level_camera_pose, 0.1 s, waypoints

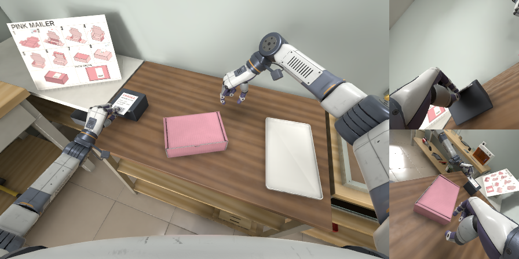R 139 505 492, 0 100 -7, -100 0 -7, 27, tips 15 17 125, 15 76 126, 6 43 75, -10 40 66, -22 39 59. L -323 577 508, 31 47 83, -17 88 -44, 0, tips 15 -39 125, 17 -52 126, 6 -43 69, -10 -41 61, -21 -40 55. Base. Head 0 55. Camera 657, 0 81 58, 100 0 0
R535626373500600493400500493027t500500500i500500500m500500500r500500500l500500500 L419644377531547583483588456000t500500500i500500500m500500500r500500500l500500500 B500500500 E500500

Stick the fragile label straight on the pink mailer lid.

R535626373500600493400500493026t500500499 L419643377531547583483588456000t500495499i501504499 E498500
